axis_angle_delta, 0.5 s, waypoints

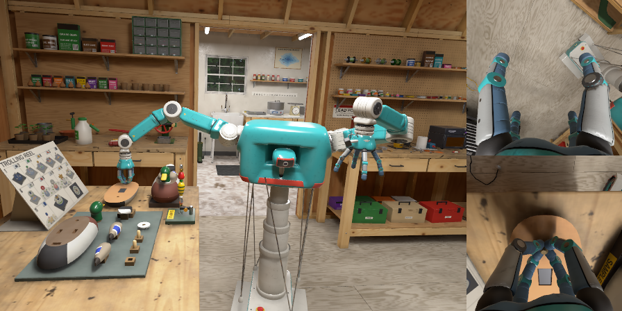R 142 -794 48, 2 1 -100, 50 86 2, 4, tips 0 -8 121, 8 0 120, 0 9 121, -9 0 121. L 509 252 299, 1 0 -100, 0 -100 0, 126, tips 0 73 123, 73 0 123, 0 -73 123, -73 0 123. Base. Camera 1559 -28 569, -96 -14 -23, -15 99 4

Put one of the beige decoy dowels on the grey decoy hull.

right position: 0.0 0.1 -0.6; rotation: 0.67 0.67 0.33 0.9; gripper: 0.0; thumb: 0.0 0.8 -0.6; index: -1.2 0.0 -0.8; middle: 0.0 -1.2 -0.8; ring: 1.2 0.0 -0.9
left position: 0.0 -0.3 0.1; rotation: 0.93 0.37 0.00 0.2
base: 0.0 0.0 0.0
